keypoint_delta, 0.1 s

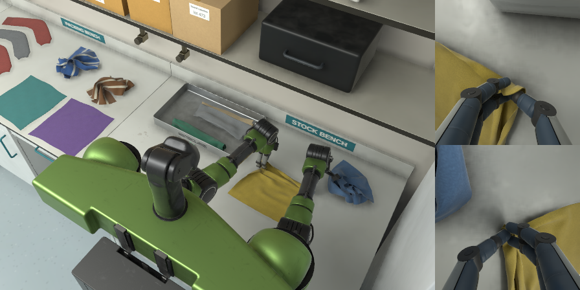R 355 1410 940, -11 98 -17, -57 -21 -80, 0, tips 0 -4 145, 12 6 147, -12 6 146. L 172 1410 1057, -11 98 -17, 48 21 85, 0, tips 0 2 145, 12 -4 147, -12 -1 146. Base. Camera 1437, -1 77 64, 100 1 0

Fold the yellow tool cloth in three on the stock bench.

R502499500500500501500500501t500502495i500499496m500501497 L499500501500500502500500502t500499496i500500497m500498498 B500500500
